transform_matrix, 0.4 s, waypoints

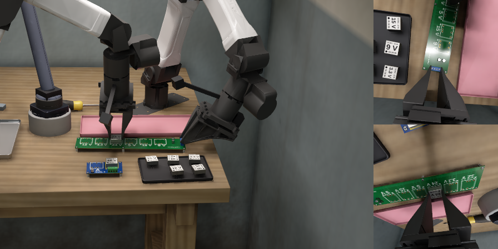R 176 57 28, -19 17 -97, -68 -73 0, 24. L 289 166 26, -32 -35 -88, -73 68 0, 19. Camera 1153 -797 636, -61 68 -41, 73 68 5
right matrix: 0.705 -0.682 -0.193 0.176 -0.659 -0.731 0.175 0.057 -0.260 0.004 -0.966 0.028; gripper: 0.024
left matrix: -0.603 -0.731 -0.318 0.289 -0.645 0.682 -0.346 0.166 0.470 -0.003 -0.883 0.026; gripper: 0.019

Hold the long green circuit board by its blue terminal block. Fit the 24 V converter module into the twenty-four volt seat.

right matrix: 0.706 -0.682 -0.191 0.176 -0.658 -0.731 0.180 0.057 -0.262 -0.001 -0.965 0.026; gripper: 0.039
left matrix: -0.606 -0.726 -0.325 0.289 -0.641 0.688 -0.340 0.166 0.470 0.003 -0.883 0.026; gripper: 0.040
